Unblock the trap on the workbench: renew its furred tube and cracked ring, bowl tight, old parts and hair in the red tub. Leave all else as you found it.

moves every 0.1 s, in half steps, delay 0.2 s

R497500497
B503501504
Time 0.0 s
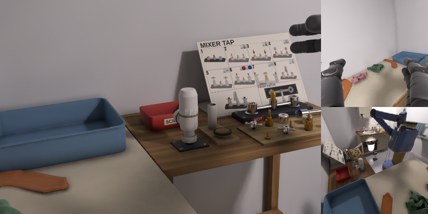C518 R557524404402507518519526595152t500408677i515590678m485590678e694486480

B512503514
B523505528
B533508542
R497500503 B542511553
R497498497 B549513561
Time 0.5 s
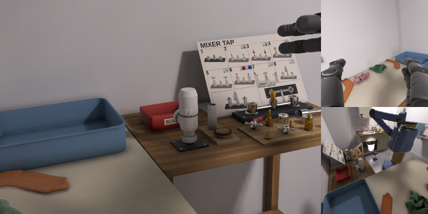C518 R548524403401507510512526596152t500408677i515590678m485590678e679487490

B553514566
B553515567
B551515564
B547513559
B540510550
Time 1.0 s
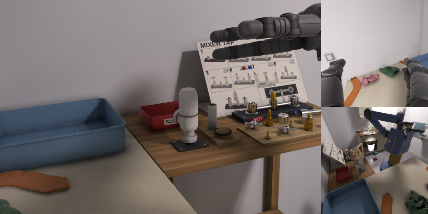C518 R522524396401508487489526596152t500408677i515590678m485590678e630486510

B530507537
B519505523
B508502510
hold
hold
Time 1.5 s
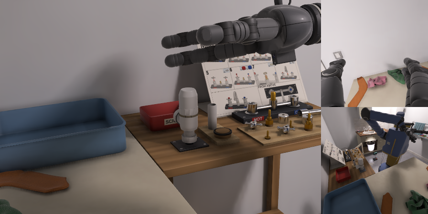C518 R510524390403508475478526594152t500408677i515590678m485590678e603485515

hold
hold
hold
hold
R502500499499500498500t500501500i500499500m500499500
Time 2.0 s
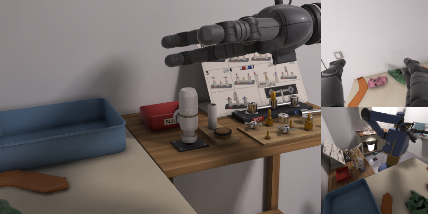C518 R510524390403508475478526594152t500408677i515590678m485590678e603486516

R502504517486504493500t500509500i500491500m500491500
R503508540470508487500t500512500i500488500m500488500
R504512565447514480500t500511500i500489500m500489500
R507516587431518473500t500509499i500490499m500490499
R508520600421524471500t500507500i500489500m500489500
